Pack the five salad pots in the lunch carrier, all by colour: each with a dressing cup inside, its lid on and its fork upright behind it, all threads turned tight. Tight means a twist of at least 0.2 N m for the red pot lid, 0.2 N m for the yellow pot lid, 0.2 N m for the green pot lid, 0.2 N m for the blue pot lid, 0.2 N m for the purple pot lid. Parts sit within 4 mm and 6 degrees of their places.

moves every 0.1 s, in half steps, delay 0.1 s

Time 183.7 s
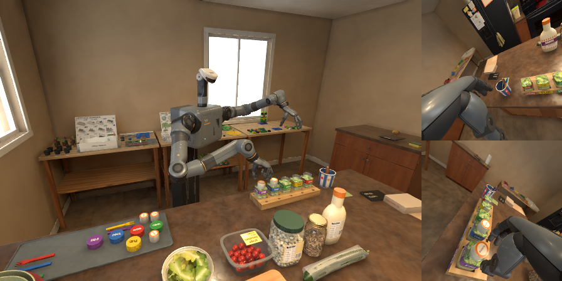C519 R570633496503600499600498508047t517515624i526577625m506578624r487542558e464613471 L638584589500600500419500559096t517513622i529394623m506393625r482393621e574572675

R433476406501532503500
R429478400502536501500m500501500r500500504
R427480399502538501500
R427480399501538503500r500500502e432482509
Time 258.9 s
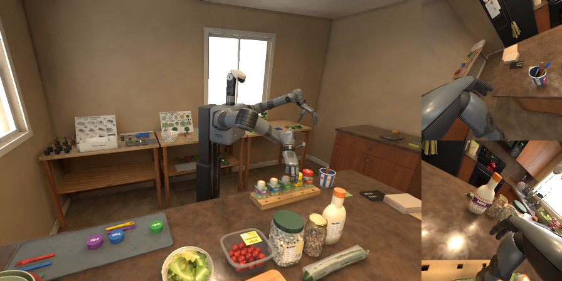C519 R609632495500600500490500400080t517499624i528595624m506595625r487540566e543549480 L683584623500600500414500550096t517513622i529394623m506393625r482393621e611572702

R389506412499474502500
R389506412499478502500
R390506414500484500500
R390506414500488500500
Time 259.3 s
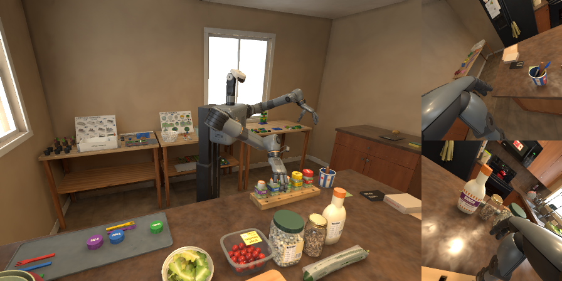C519 R583633474500600500510500401080t517499624i528595624m506595625r487540567e500548477 L683584623500600500414500550096t517513622i529394623m506393625r482393621e611572702

R387506417500492500500
R383506422
R379506431500504500500
R376508439500508500500e411494576
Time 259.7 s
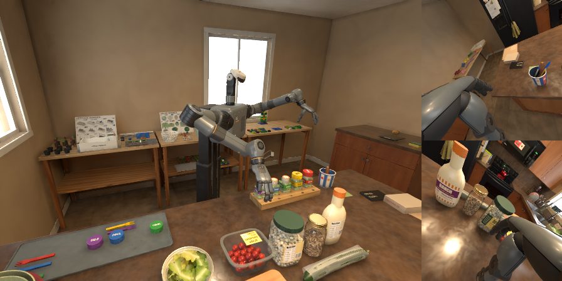C519 R559635457500600501513501401080t517499624i528595624m506595625r487540567e474546491 L683584623500600500414500550096t517513622i529394623m506393625r482393621e611572702

R372508448498512499500e420496580
R368508457498518499500e433492580
R364508468500524500500e450478579
R364508479500526500500e471462572
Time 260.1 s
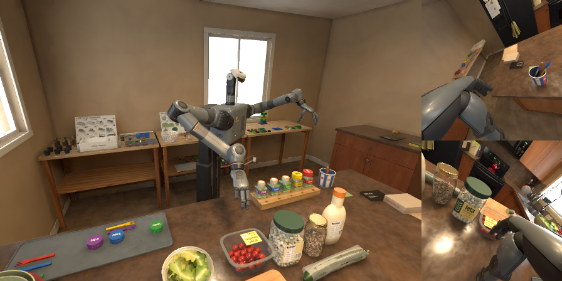C519 R534636448501600500503500400080t517499624i528595624m506595625r487540567e461545503 L683584623500600500414500550096t517513622i529394623m506393625r482393621e611572702

R363508485500530500500e490446561
R363508492499536502500e501442550
R370508496501538503500e522434531
R378508498502538501500e549424507
